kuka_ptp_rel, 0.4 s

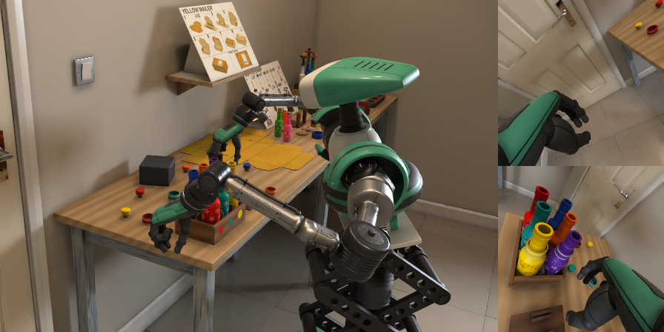R joints 95 93 -69 134 89 -62 17, 441 -254 158, -1 2 -100, 89 45 0, 57, tips 15 11 125, 24 83 125, 6 82 125, -10 40 65, -21 39 58. L joints 68 77 -33 101 87 -75 -2, 552 378 193, 0 0 -100, -93 36 0, 13, tips 15 -33 124, 24 -61 125, 6 -61 125, -10 -40 66, -21 -40 59. Torso joints 151. Base. Camera 432 1471 822, -4 -93 -36, -100 2 5

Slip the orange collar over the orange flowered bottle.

R: PTP_REL {A1 2.86, A2 12.31, A3 -8.93, A4 -0.92, A5 17.33, A6 3.57, A7 -34.60}
R: GRIP(57.2)
R: SET_little({little_x -0.4, little_y -0.1, little_z 1.6})
L: PTP_REL {A1 0.11, A2 0.05, A3 0.07, A4 0.11, A5 0.03, A6 -0.11, A7 0.08}
